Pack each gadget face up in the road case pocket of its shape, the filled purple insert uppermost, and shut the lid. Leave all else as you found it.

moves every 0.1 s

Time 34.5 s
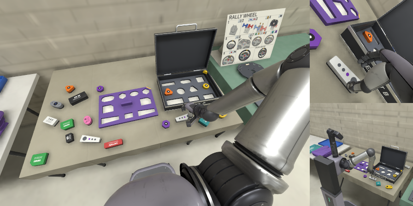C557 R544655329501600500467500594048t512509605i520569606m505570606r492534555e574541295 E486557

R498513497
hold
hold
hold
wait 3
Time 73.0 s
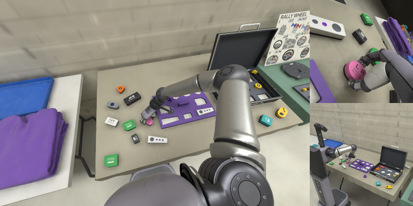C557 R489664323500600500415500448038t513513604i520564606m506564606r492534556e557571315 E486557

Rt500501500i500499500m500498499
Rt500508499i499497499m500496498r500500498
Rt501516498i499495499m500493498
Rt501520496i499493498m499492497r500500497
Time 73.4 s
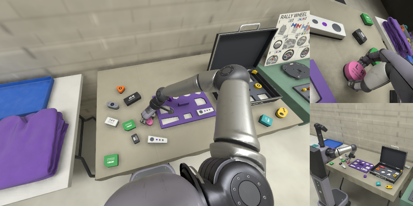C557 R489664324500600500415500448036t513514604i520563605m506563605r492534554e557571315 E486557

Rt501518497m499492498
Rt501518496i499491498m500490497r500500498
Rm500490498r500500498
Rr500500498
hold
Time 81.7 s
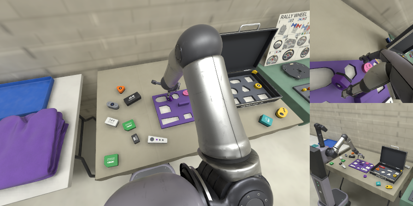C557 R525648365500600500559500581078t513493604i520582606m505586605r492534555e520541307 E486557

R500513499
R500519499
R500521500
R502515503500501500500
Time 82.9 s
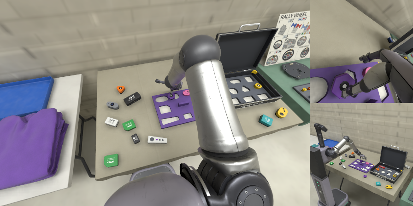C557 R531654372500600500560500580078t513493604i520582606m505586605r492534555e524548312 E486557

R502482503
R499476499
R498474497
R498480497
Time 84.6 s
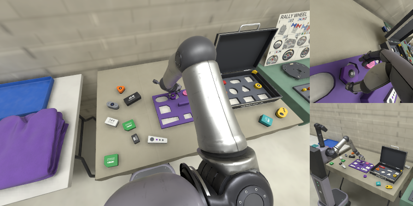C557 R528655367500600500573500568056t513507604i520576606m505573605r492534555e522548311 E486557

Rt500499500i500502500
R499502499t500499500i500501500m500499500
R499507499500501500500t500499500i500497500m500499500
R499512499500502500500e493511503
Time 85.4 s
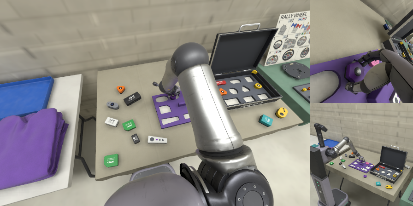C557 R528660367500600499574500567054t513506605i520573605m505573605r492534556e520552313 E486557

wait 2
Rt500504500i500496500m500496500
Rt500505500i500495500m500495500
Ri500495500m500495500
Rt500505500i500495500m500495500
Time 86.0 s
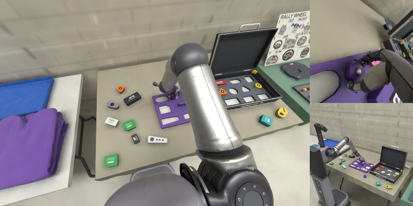C557 R528661367500600500574500567046t513510605i520568605m505568605r492534556e520553313 E486557

Rt500504500i500495500m500495500
Rt500504500i500495500m500495500
Rt500501500i500499500m501500500
Rt500508499i500498499m500498499r500500499
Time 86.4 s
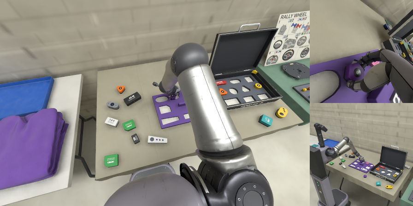C557 R528661367500600500574500567042t513511605i520565605m505565605r492534556e520553313 E486557

Rt501515498i500495499m500495498r500500497
Rt501518497i499492499m499492498
hold
Rt501517497i499490499m500490498r500500498
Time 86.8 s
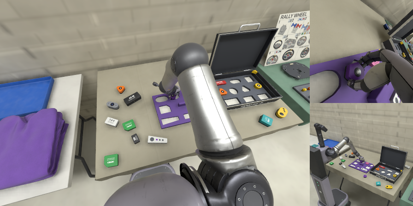C557 R528661367500600500574500567039t513513604i520565605m505565605r492534553e520553313 E486557

Rr500500498
Rm500491498r500500498
R499498499t501518497r500500498
R499493499
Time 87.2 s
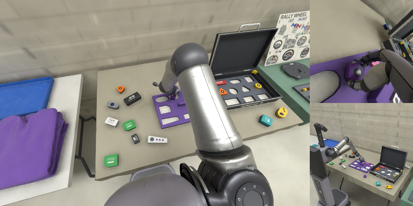C557 R528661367500600500574500567039t513513605i520564605m505565605r492534551e520553313 E486557

R499487499r500500498
R500483499
R500482499
R500487499r500501498
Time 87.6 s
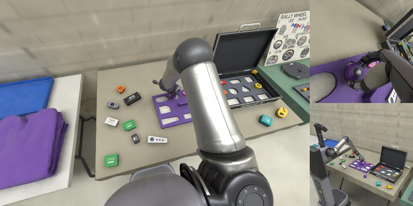C557 R528656367500600500574500567039t513513605i520564605m505564605r492534549e521549312 E486557

hold
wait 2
Rr500501500
hold
R500499500500503500500
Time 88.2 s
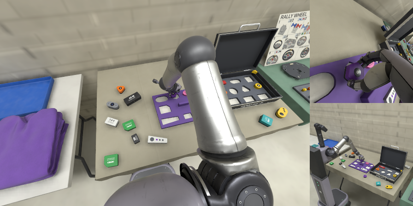C557 R528655367500600500574500567039t513513605i520564605m505564605r492536547e521548311 E486557

R502499501500507500500
R505500502500514500500
R508500503500522499500
R510501503500527499500
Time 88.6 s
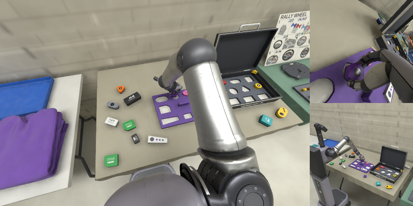C557 R530655368500600500585500553039t513513605i520564605m505564605r492536547e523550312 E486557

R511502503500530499500
R510505503500527499500
R508509502500520499500
R504510501500512500500
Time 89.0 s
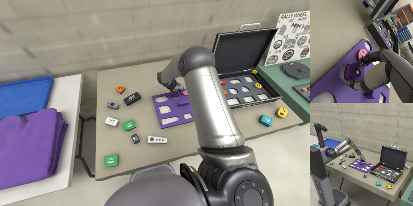C557 R533657369501600499596499527039t513513605i520564605m505564605r492536547e525556315 E486557

R502506500500506500500
hold
hold
hold
R499504500501499501500
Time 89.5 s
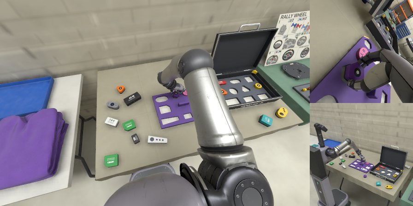C557 R534658369501600499597499524039t513513605i520564605m505564605r492536547e526558315 E486557

R500508501502499502500
R500511500
R500511500
hold
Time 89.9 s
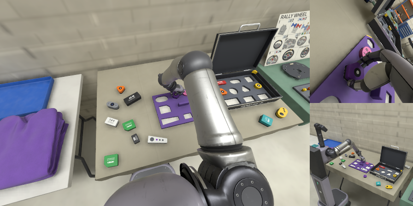C557 R534662369499600501597501525039t513513605i520564605m505564605r492536547e526560316 E486557

R499504499
hold
hold
hold
Rt501514498i500493499m500494499
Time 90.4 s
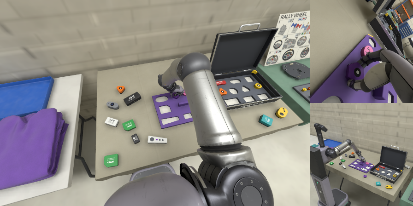C557 R534663369499600501597501525039t513513605i520564605m505564605r492536547e526561316 E486557

Rt500505500i500498500m500498500
Rt500499500i500501500m500501500
Rt500498500i500502500m500502500
Rt500497500i500503500m500503500
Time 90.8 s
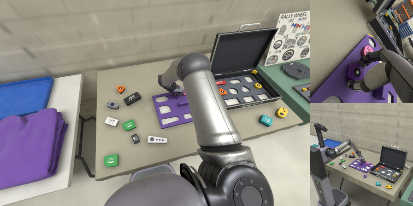C557 R534663369499600501597501525043t513511605i520566605m505566605r492536547e526561316 E486557

Rt500496500i500504500m500504500
Rt500490500i500510500m500511500r500499504
Rt500492500i500509500m500509500
Rm500507500r500499504
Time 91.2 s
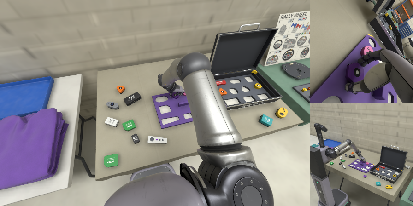C557 R534663369499600501597501525056t513505605i520573606m505573605r492535549e526561316 E486557

Rr500499504
Rr500499504
hold
Rr500500502
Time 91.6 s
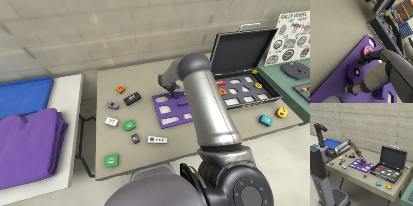C557 R534663369499600501597501525063t513501605i520577606m505577605r492534555e526561316 E486557

hold
R500498499
R500492499
R499486499e498489497
R496483499500498500500
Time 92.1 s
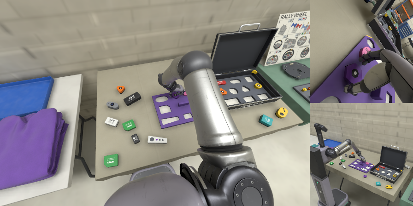C557 R534660369499600501597501525063t513501605i520577606m505577605r492534555e526560316 E486557

R491483498500493500500
R478484497500483500500
R465485496500473500500
R454488495500465499500
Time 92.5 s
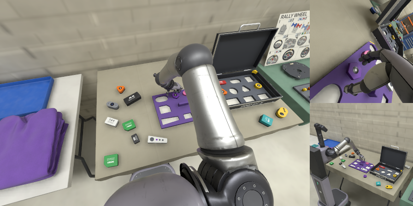C557 R526655369499600501590501544063t513501605i520577606m505577605r492534555e523554314 E486557

R449492495500461499500
R447496494500460499500e472488488
R447499494500460500500e472491488
R447499494500459500500e473493488
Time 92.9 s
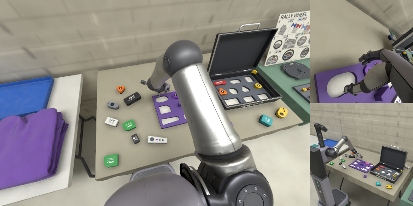C557 R509655368500600500562500579063t513501605i520577606m505577605r492534555e515549310 E486557

R447500494500459500500e476495488
R447499494500459500500e481497490
R447499494500459500500e493500497
R448499494500460500500e501501501
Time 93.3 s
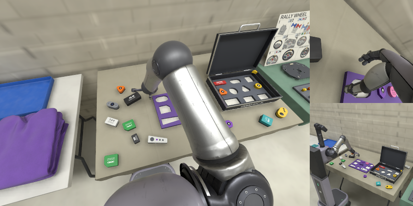C557 R492654366500600500520500598063t513501605i520577606m505577605r492534555e508548307 E486557

R448499494500460500500e505503504
R447499494500459500500
R447499495500459500500
R448500495500460501500
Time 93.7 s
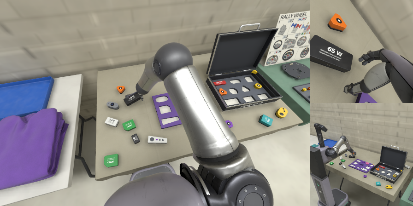C557 R477655365501600500479500598063t513501605i520577606m505577605r492534555e509550308 E486557

R452501495500463501500
R461504496500469501500
R471505497500477500500
R483504498500487500500
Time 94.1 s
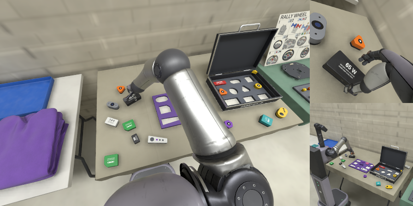C557 R463656364500600500443500582063t513501605i520577606m505577605r492534555e509554310 E486557

R491502499
hold
R499500499
hold
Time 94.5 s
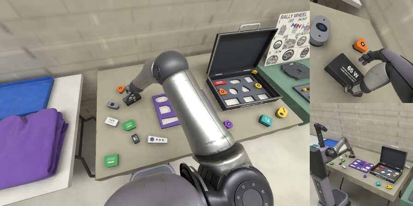C557 R461657364500600500441500581063t513501605i520577606m505577605r492534555e508556310 E486557

hold
hold
R500505499t500502500i500499500m500498500
R500512500501499500500t500504500
R500517500t500502500
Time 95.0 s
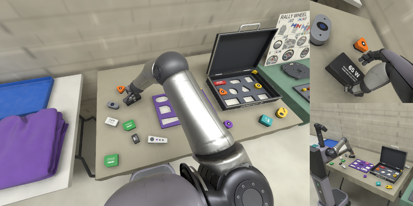C557 R461658363500600500441500581061t513503605i520576606m505576605r492534555e509557311 E486557

R500517500t500505500i500497500m500497500
R500512499t500499500i500499500m500500499
R500506499m500501500
Ri500501500
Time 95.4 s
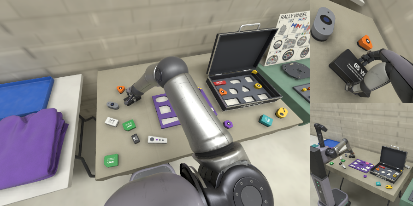C557 R461663364500600500440500580058t513504605i520575606m505575605r492534555e510562312 E486557

hold
hold
Rt500503500i500497500m500496500
Rt500504500i500496500m500495500
Ri500496500m500495500
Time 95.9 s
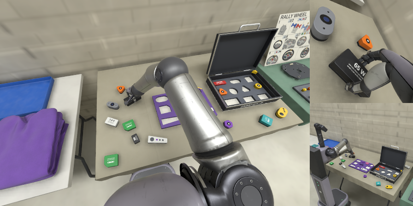C557 R462663364500600500440500580056t513505605i520573606m505573605r492534555e510562312 E486557

Rt500504500i500496500m500495500
Rt500504500i500496500m500495500
Ri500495500m500495500
Rt500504500i500495500m500500499
Ri500499500m500498500
Rt500510499i499496500m500495499r500500498
Rt501517498i499493499m500491499
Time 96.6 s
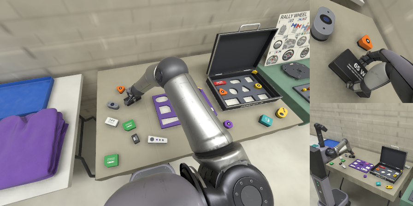C557 R461663364500600500440500580046t513510605i520569606m505568605r492534554e510562312 E486557

Ri499492499m500491498r500500497
Rt501518497i499490499m500490498
Rr500500498
Rr500500498
R500497499i500491499r500500498
R500486499
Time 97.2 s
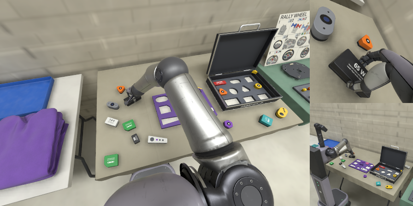C557 R462663364500600500440500580045t513510604i520568605m505568605r492534551e510562312 E486557

R500472499r500500498
R500451500
R504437498
R521435499499502500500r500501498
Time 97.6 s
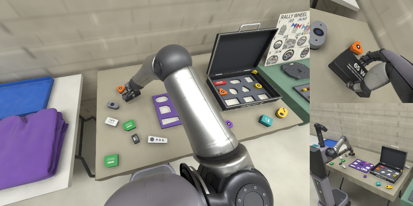C557 R462651364500600501440499580045t513510604i520568605m506568605r492534549e509551308 E486557

R540444497498503499500
R560461497498505499500
R571476497498506499500
R578488496498506499500r500501499
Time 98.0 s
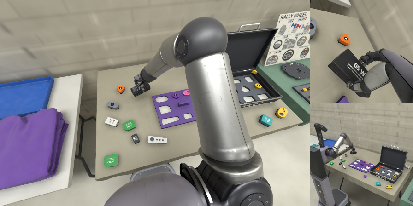C557 R478636363501600499444501583045t513510604i520568605m506568605r492535547e520537304 E486557

R580495496497506498500
R580498496497506498500
R580499496497506498500
R579499496498506498500
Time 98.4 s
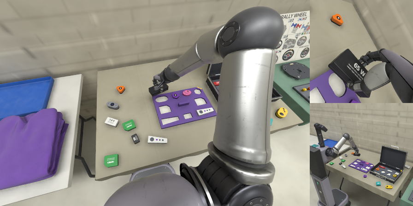C557 R507635362502600496451505587045t513510604i520568605m506568605r492536547e539533304 E486557

R580499495498506498500
R579499495497506498500
R579499495497506498500
R579499496497507498500
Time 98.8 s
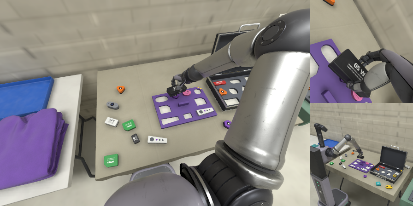C557 R533635361503600493457508590045t513510604i520568605m506568605r492536547e555532299 E486557

R580499496498507499500e533502486
R580499496498506499500e529504487
R580498496498506499500e526506489
R579498497497506498500e524508491
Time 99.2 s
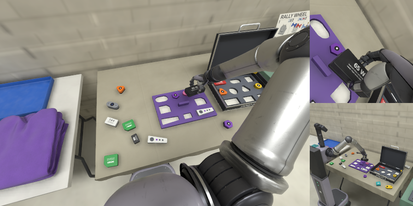C557 R560635360503599490463511592045t513510604i520568605m506568605r492536547e566533295 E486557

R579498497497507498500e523511493
R580499496497506498500e522514495
R580499496497506498500
R580499496497506498500
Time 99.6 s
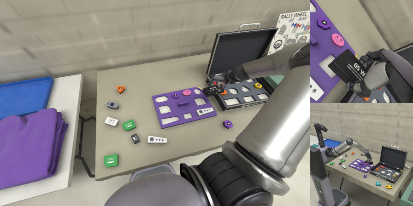C557 R583635359504599487469514594045t513510604i520568605m506568605r492536547e573537293 E486557

R579499496498506499500
R579503496498507499500
R576511496498506499500
R565526497498505499500
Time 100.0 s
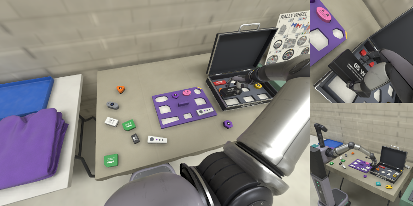C557 R611637358503599483477517596045t513510604i520568605m506568605r492536547e581547293 E486557

R550540497498504499500
R531543497
R515538498
R505524499501501499500
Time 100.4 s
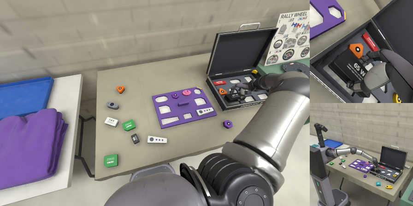C557 R621651357503598481479519596045t513510604i520568605m506568605r492536547e585564295 E486557

hold
hold
Rt502518498m499490498
hold
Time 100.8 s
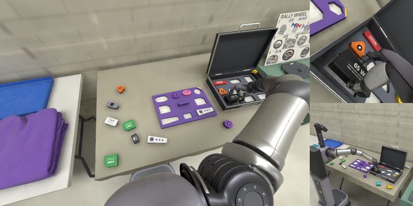C557 R622653357504598482480518596045t513510605i520568605m505568605r492536547e586567296 E486557

hold
hold
hold
R498497499
hold
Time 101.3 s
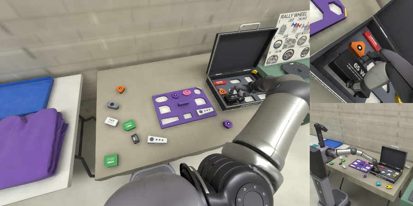C557 R622653357504598482480518596045t514510605i520568605m505567605r492536547e586567296 E486557

hold
hold
R498502498500499499500
R499506498
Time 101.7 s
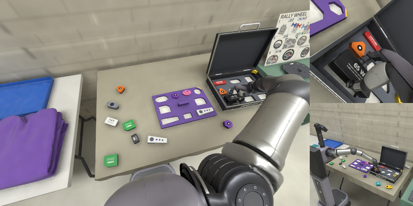C557 R622653357504598482479518596045t514510605i520568605m505567605r492536547e586567296 E486557

R499509497500498499500
R499509497500499499500
R499508497t500518497
R499507498
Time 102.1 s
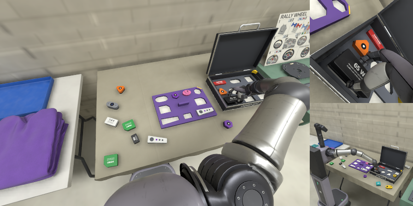C557 R622657356505598482478519596045t514510605i520568605m505567605r492536547e586569296 E486557

R500505498
hold
hold
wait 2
Rt500509499i499495499m500495499
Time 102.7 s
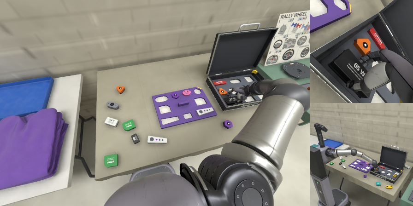C557 R622658356505598482478519596045t513510605i520568605m505567605r492536547e586570296 E486557

Rt500500501i500499500m500499500
Rt500499500i500502500m500502500
Rt500498500i500503500m500503500
R499499499t500497500i500504500m500504500
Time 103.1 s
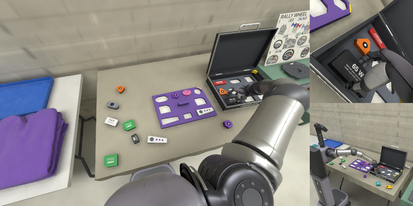C557 R622658356505598482479519596049t513508605i520569605m505569605r492536547e586570296 E486557

Rt500496500i500504500m500505500r500499502
Rr500498505
R499499499m500502500r500498507
Rt499500500
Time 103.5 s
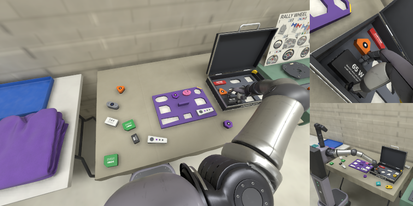C557 R622658356505598482478519596056t513505605i520573605m505574605r492534551e586570296 E486557

Rr500500504
hold
hold
R499492499r500500501
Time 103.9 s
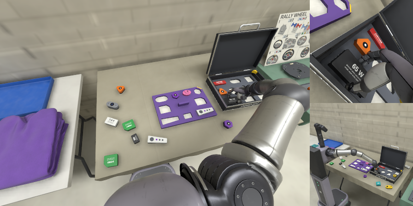C557 R622658356505598482479519596056t513505605i520573605m505574605r492534555e586570296 E486557

R498480499
R490468498500504500500e494465500
R478460493501511500500e488444496
R464460486501519500500
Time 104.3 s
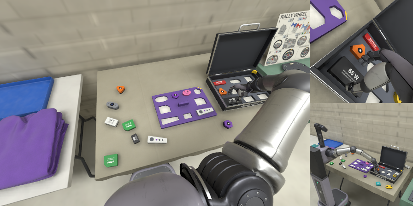C557 R618649356504598482484518597056t512505605i520573605m505574605r492534555e584561295 E486557

R449469477502529500500
R438481471502535500500
R430491468502540500500
R427496466502541500500
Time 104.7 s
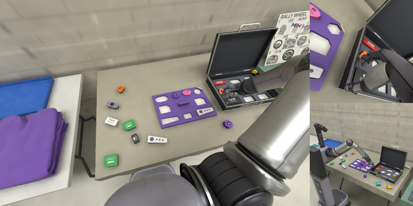C557 R598643348497599485523515596056t512505605i520573605m505574605r492534555e577539291 E486557

R425498466501541500500
R425499466501541499500e474477500
R425500466501541499500e473484506
R425500467501541498500e470490512
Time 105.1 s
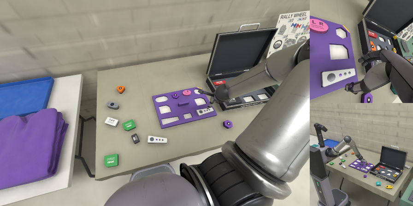C557 R573643338492599491564513575056t512505605i520573605m505574605r492534555e568530290 E486557

R425500467501541498500
R425500467501541498500
R425500467501541497500
R425499467500541497500
